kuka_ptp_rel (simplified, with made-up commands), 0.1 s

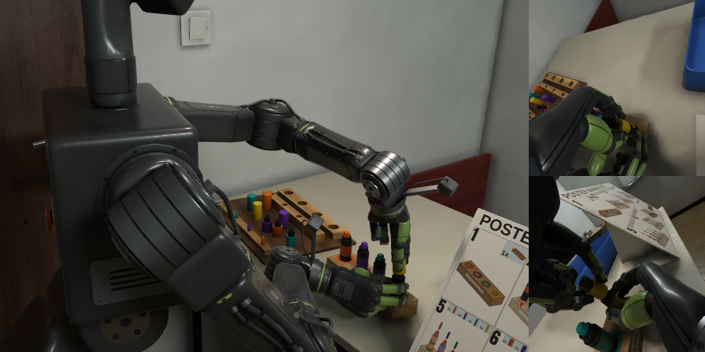R joints 36 -6 -78 71 138 103 -3, 529 28 822, 95 12 -27, 12 -99 0, 17, tips 15 30 124, 23 62 126, 6 62 125, -10 43 56, -22 42 51. L joints 81 12 -91 86 52 -101 129, 533 32 875, 5 -16 -99, -59 -80 10, 17, tips 15 -30 124, 24 -62 125, 6 -63 125, -10 -43 56, -22 -42 51. Torso joints 391. Base. Camera -63 -747 1405, 35 87 -36, 93 -37 2

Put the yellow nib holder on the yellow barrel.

R: GRIP(2.3)
L: PTP_REL {A1 0.27, A2 -1.72, A3 -0.78, A4 -2.04, A5 0.05, A6 -1.42, A7 -1.05}
L: GRIP(2.2)
